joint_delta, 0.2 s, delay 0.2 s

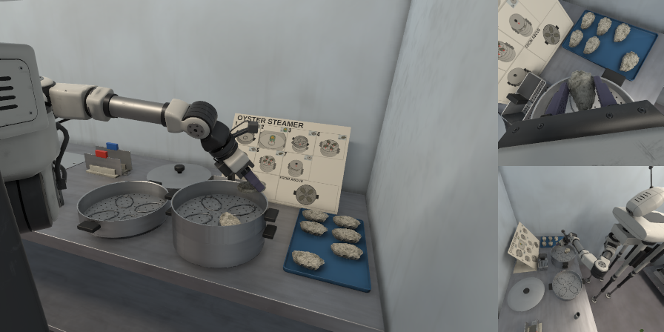R joints -51 99 88 131 108 53 -41, 687 -202 168, 44 -48 -76, -75 -67 -1, 48. Torso joints 623. Base. Camera 21 -374 483, 89 25 -37, 29 -95 6

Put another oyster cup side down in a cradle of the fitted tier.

R464503514510520499476490 B500500500
